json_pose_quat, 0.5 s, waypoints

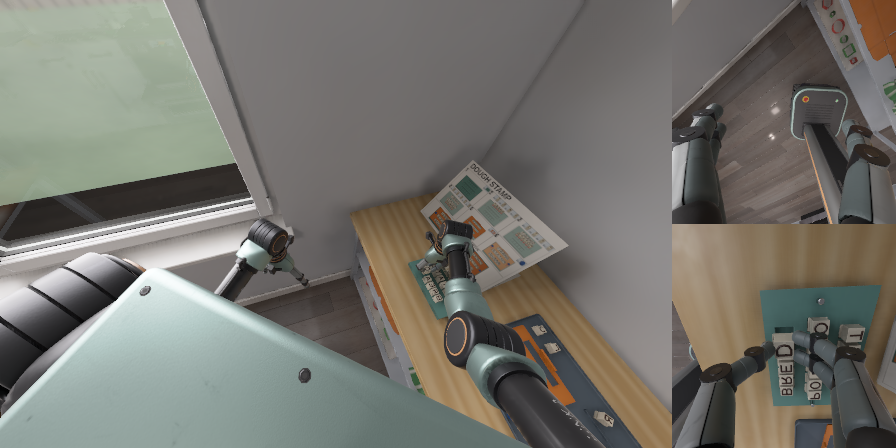R 575 -146 74, 0 0 -100, 64 -77 0, 17, tips 0 -18 145, 12 17 147, -12 17 146. L 322 291 154, 0 0 -100, 0 -100 0, 126, tips 0 75 145, 12 -74 147, -12 -74 147. Base. Camera 121 29 844, 54 23 -81, 39 -92 0
{"right": {"position": [0.575, -0.146, 0.074], "rotation": [0.001, -0.940, -0.342, 0.000], "gripper": 0.017, "thumb": [0.000, -0.018, 0.145], "index": [0.012, 0.017, 0.147], "middle": [-0.012, 0.017, 0.146]}, "left": {"position": [0.322, 0.291, 0.154], "rotation": [0.001, 1.000, 0.000, -0.001], "gripper": 0.126, "thumb": [0.000, 0.075, 0.145], "index": [0.012, -0.074, 0.147], "middle": [-0.012, -0.074, 0.147]}, "base": [0.000, 0.000, 0.000]}

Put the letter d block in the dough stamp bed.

{"right": {"position": [0.575, -0.147, 0.064], "rotation": [-0.003, -0.938, -0.346, -0.004], "gripper": 0.002, "thumb": [0.000, -0.009, 0.142], "index": [0.012, 0.009, 0.144], "middle": [-0.012, 0.010, 0.144]}}
